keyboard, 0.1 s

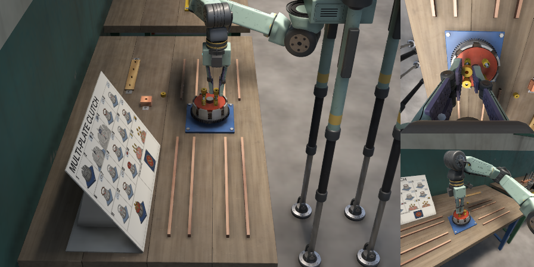R 40 917 1452, 0 100 0, -100 0 1, 17. Base. Camera 1052, -1 60 80, 100 1 0

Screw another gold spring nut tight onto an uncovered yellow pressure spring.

> f2 x7
